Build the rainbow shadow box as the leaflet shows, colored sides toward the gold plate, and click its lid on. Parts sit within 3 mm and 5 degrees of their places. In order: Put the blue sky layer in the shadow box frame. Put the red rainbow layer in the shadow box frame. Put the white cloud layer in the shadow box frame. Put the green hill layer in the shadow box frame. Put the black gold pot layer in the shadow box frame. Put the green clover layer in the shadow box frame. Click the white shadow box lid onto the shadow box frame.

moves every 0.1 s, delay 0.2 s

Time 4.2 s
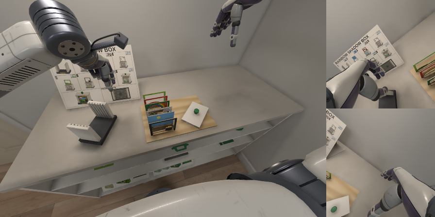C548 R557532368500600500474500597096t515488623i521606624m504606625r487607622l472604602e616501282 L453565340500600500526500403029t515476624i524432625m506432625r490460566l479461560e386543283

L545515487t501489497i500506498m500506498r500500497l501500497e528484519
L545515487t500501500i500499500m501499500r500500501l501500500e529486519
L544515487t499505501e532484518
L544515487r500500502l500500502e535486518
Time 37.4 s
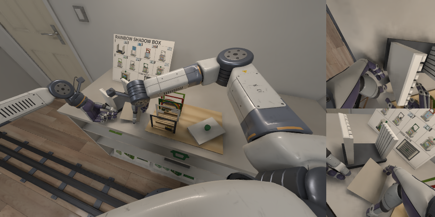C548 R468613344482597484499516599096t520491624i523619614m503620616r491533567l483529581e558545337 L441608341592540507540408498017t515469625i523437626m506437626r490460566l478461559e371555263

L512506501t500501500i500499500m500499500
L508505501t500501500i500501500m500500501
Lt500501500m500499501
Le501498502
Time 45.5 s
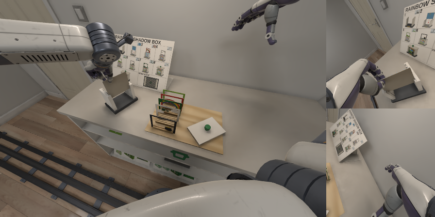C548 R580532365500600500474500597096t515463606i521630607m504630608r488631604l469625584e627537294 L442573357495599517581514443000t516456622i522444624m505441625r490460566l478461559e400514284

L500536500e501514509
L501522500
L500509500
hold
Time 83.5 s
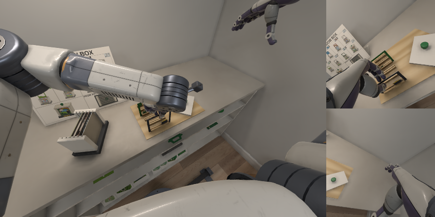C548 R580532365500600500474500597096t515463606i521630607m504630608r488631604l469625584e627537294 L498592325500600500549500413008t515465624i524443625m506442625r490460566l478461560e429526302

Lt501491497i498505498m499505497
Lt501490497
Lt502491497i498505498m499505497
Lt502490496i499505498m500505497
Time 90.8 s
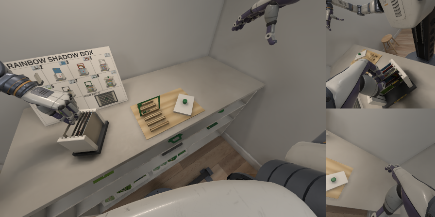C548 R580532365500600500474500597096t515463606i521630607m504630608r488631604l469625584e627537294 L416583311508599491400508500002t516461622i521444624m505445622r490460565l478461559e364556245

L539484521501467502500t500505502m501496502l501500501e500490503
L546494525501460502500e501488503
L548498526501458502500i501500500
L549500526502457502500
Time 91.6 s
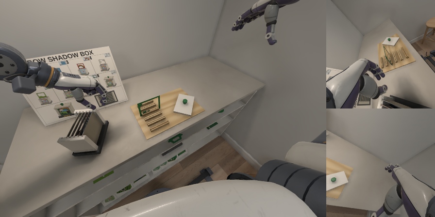C548 R580532365500600500474500597096t515463606i521630607m504630608r488631604l469625584e627537294 L443575326507600498431504428020t515471625i524436625m506435625r490460566l479461560e367548253

L549500528500457503500
L550500528501456503500e561468565
L550501528500456503500
L550505527499458503500
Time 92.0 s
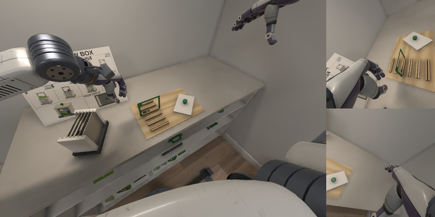C548 R580532365500600500474500597096t515463606i521630607m504630608r488631604l469625584e627537294 L463574337504600500485501401020t515471625i524436625m506435625r490460566l479461560e386536281

L547511526499460502500
L536520520500469502500
L521525512500481501500
L509520505500491500500
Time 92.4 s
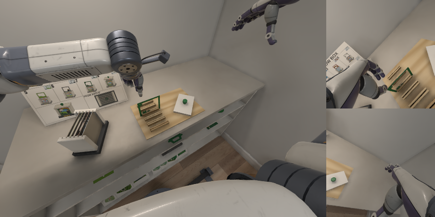C548 R580532365500600500474500597096t515463606i521630607m504630608r488631604l469625584e627537294 L479576346501600500532500405020t515471625i524436625m506435625r490460566l479461560e407530296

L502509501500497500500
hold
hold
L500500500
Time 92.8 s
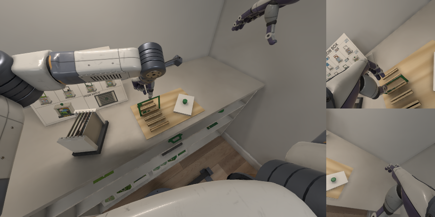C548 R580532365500600500474500597096t515463606i521630607m504630608r488631604l469625584e627537294 L485583349500600500549500413020t515471625i524436625m506435625r490460566l479461560e418533301

L499506500t500494500i500504500m501504500e500500500
L499516500e500504501
L500522500t500494500i500504500m500505500
L500521500t500498499i500501500m500501500
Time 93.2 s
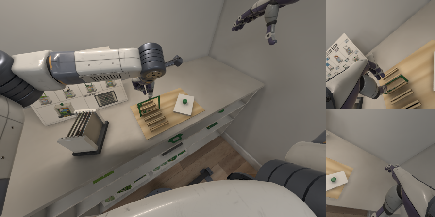C548 R580532365500600500474500597096t515463606i521630607m504630608r488631604l469625584e627537294 L485584349500600500549500413019t515470625i524436625m506436625r490460566l479461560e418533301

L500514500t500494498i500502499m500502499r500500499l500500499
L500507500t499499500i500502500m500502500r500500501l500501500
Lt500497500i500501500m500502500r500499500
Lt500495498i499502499m500503499r500499498l500500498
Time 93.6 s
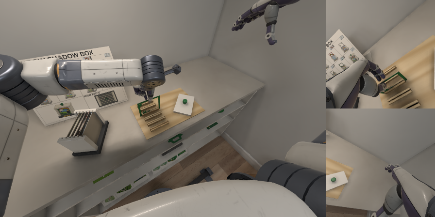C548 R580532365500600500474500597096t515463606i521630607m504630608r488631604l469625584e627537294 L485591349500600500549500413009t516464624i524440625m506440625r490460566l479461559e418536302

Lt500501500i500499500m500499500r500500501l500499500
Lt501492498i499502500m499505498r500501501
Lt502491497i498505498m499505498l500500501
Li498505498
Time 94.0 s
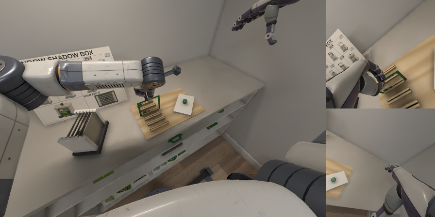C548 R580532365500600500474500597096t515463606i521630607m504630608r488631604l469625584e627537294 L485592349500600500549500413002t516459623i523442624m506443624r490459565l479461558e418537302

Lt502488495i499505498m499505497
Lt502488495i499505498
hold
Lt502488495m500505498
hold
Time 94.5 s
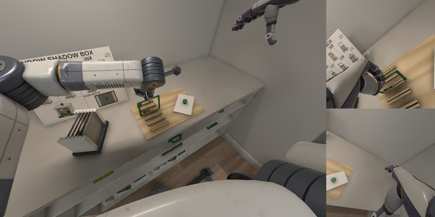C548 R580532365500600500474500597096t515463606i521630607m504630608r488631604l469625584e627537294 L485592349500600500548500413000t516456622i522444624m505444623r490460566l478461559e418537302

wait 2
L500489500
L500476500
L500459500
L499449500e502473493
L500440500e503467491
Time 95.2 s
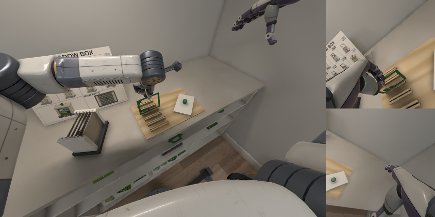C548 R580532365500600500474500597096t515463606i521630607m504630608r488631604l469625584e627537294 L485586349500600500548500413000t516456622i521443624m505444624r490460566l478461559e418535301

L498436499500502500500e501456484
L488442492500511500500e484462478
L474453485500522501500e461477471
L461472478500531501500e441499468
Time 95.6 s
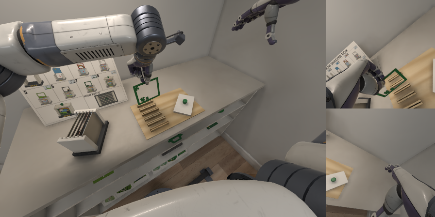C548 R580532365500600500474500597096t515463606i521630607m504630608r488631604l469625584e627536294 L484564349500600500547500412000t516456622i521443624m505444624r490460566l478461559e418523298

L455488476501536501500e432520466
L453498475501538500500e430533462
L454501475501539500500e436536457
L454501474501539500500
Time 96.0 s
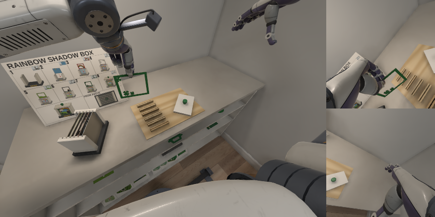C548 R580532365500600500474500597096t515463606i521630607m504630608r488631604l469625584e627537294 L470554341499600502508502400000t516456622i521443624m505444624r490460566l478461559e400520287

L453500473502539500500
L452500473502539500500
L452500474501539500500
L453501475501539500500
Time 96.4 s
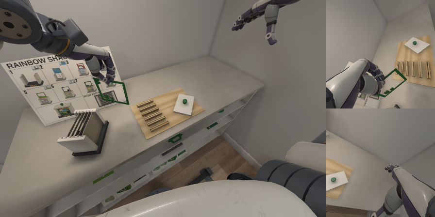C548 R580532365500600500474500597096t515463606i521630607m504630608r488631604l469625584e627537294 L453554331500600504459504409000t516456622i521443624m505444624r490460566l478461559e377533269

L454500475501540499500
L454500475501540499500
L453500475500540499500e492512479
L452502475500539499500
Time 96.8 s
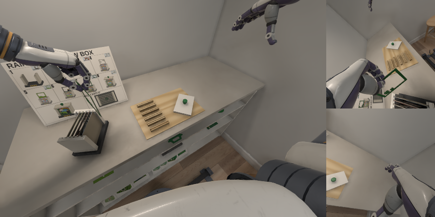C548 R580532365500600500474500597096t515463606i521630607m504630608r488631604l469625584e627537294 L435554321503600506420506441000t516456622i521443624m505444624r490460566l478461559e367544253

L455504476500538499500e497505490
L464510480499530499500e498504493
L475514487499522500500
L488512494
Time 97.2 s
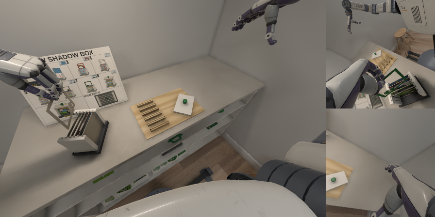C548 R580532365500600500474500597096t515463606i521630607m504630608r488631604l469625584e627536294 L418554312507600506401508486000t516456622i521443624m505444624r490460566l478461559e364548245

L495507498499505500500
hold
L500500500
hold
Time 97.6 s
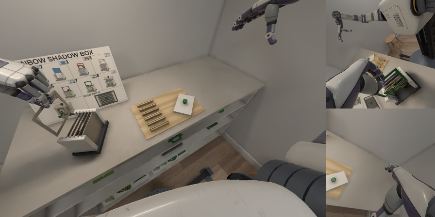C548 R580532365500600500474500597096t515463606i521630607m504630608r488631604l469625584e627536294 L413558309508600504400508500000t516456622i521443624m505444624r490460566l478461559e363550244

L500500500501500500500
L500502500503501498500
L499503499504501497500
L499504499504501497500
L499504499503501498500
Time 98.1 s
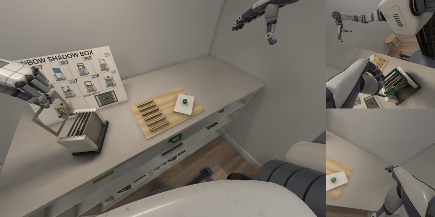C548 R580532365500600500474500597096t515463606i521630607m504630608r488631604l469625584e627536294 L413558310509599505400509501000t516456622i521443624m505444624r490460566l478461559e363550243

L500504500
L500506500
L500509500
L500509499
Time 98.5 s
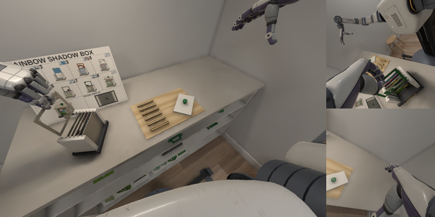C548 R580532365500600500474500597096t515463606i521630607m504630608r488631604l469625584e627536294 L413560309512599509401512503000t516456622i521443624m505444624r490460566l478461559e363551241

L500507497
L500505498499500499500
L500507501497500499500
L500506504496500499500
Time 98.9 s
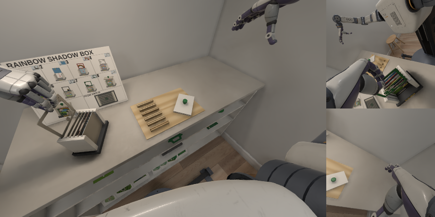C548 R580532365500600500474500597096t515463606i521630607m504630608r488631604l469625584e627536294 L413563309512599509401512503000t516456622i521443624m505444624r490460566l478461559e362553239

L500504503497500500500
hold
hold
hold
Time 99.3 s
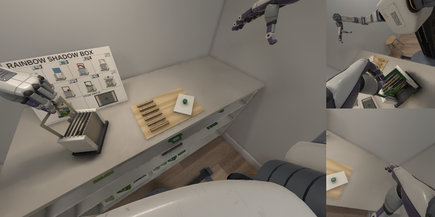C548 R580532365500600500474500597096t515463606i521630607m504630608r488631604l469625584e627536294 L413565310513599505401513502000t516456622i521443624m505444624r490460566l478461559e363553241

hold
L499506504497500499500
L498514507494500499500
L498526506494500499500
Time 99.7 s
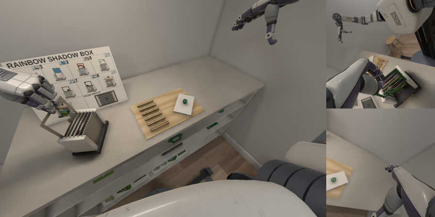C548 R580532365500600500474500597096t515463606i521630607m504630608r488631604l469625584e627536294 L413565309513599505401513502000t516456622i521443624m505444624r490460566l478461559e363553241

L499535503
L500540500
L500538499
L500529499e499506493
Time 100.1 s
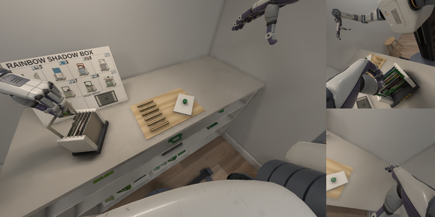C548 R580532365500600500474500597096t515463606i521630607m504630608r488631604l469625584e627536294 L412573311514599499401514501000t516456622i521443624m505444624r490460566l478461559e363556242

L500519500e499502494
hold
L500503500
hold
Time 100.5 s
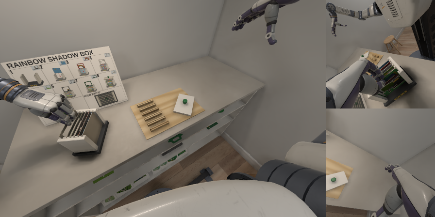C548 R580532365500600500474500597096t515463606i521630607m504630608r488631604l469625584e627537294 L412585311514599499401514501000t516456622i521443624m505444624r490460566l478461559e363559239

hold
L500498500t501494498i500503499m500502499
L499495500t501500500i500501500m500501500
L499492500t500502500i500498500m500498500
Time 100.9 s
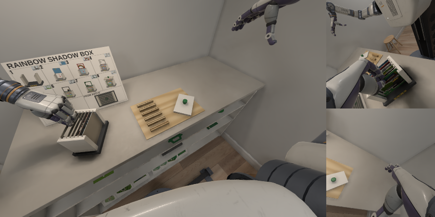C548 R580532365500600500474500597096t515463606i521630607m504630608r488631604l469625584e627537294 L412586311514599499401514502000t516456622i521443624m505444624r490460566l478461559e363559239

L499489500t500504500i500496500m500496500
L503482502t499514501i500488500m500488500
L510475505500498500500t499525502i501478501m500479501
L529477513500496501500i502484501m501483501
